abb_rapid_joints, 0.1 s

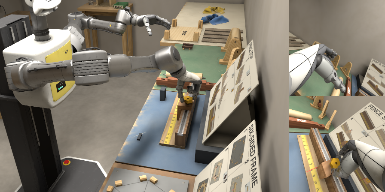R joints 103 45 -96 103 76 -45 53, 688 16 118, -1 -1 -100, 80 61 -1, 21, tips 14 24 134, 17 76 136, 7 47 72, -11 44 64. L joints -57 74 53 139 29 -22 127, 461 479 264, 72 -59 -38, -68 -70 -22, 104, tips 9 10 133, 25 -112 135, 6 -113 135, -11 -113 131. Torso joints 579. Base. Camera 808 -1088 750, -24 84 -49, 97 26 -2
T_ROB_R: MoveAbsJ [103.3,44.8,-95.7,103.0,76.5,-44.7,53.0], vmax, fine, tool0;
T_ROB_R: g_MoveTo 21.5;
T_ROB_R: Set_thumb [14.2,23.6,133.9];
T_ROB_R: Set_index [17.0,75.6,135.5];
T_ROB_R: Set_middle [6.7,46.9,71.9];
T_ROB_R: Set_ring [-10.6,44.4,63.6];
T_ROB_L: MoveAbsJ [-56.8,74.3,52.7,138.9,29.0,-21.9,126.7], vmax, fine, tool0;
T_ROB_L: g_MoveTo 103.7;
T_ROB_L: Set_thumb [8.8,9.9,133.1];
T_ROB_L: Set_index [24.9,-112.5,134.8];
T_ROB_L: Set_middle [6.5,-112.5,135.3];
T_ROB_L: Set_ring [-11.3,-113.2,131.3];
Set_torso [579.0];
Set_base [0.0,0.0,0.0];

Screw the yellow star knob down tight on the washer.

T_ROB_R: MoveAbsJ [105.8,41.2,-98.1,105.0,67.0,-58.6,85.2], vmax, fine, tool0;
T_ROB_R: g_MoveTo 6.7;
T_ROB_R: Set_thumb [15.0,39.3,130.3];
T_ROB_R: Set_index [18.4,60.9,132.0];
T_ROB_R: Set_middle [6.7,47.4,68.9];
T_ROB_R: Set_ring [-10.5,44.9,61.7];
T_ROB_L: MoveAbsJ [-56.9,74.3,52.9,138.9,29.1,-21.9,126.7], vmax, fine, tool0;
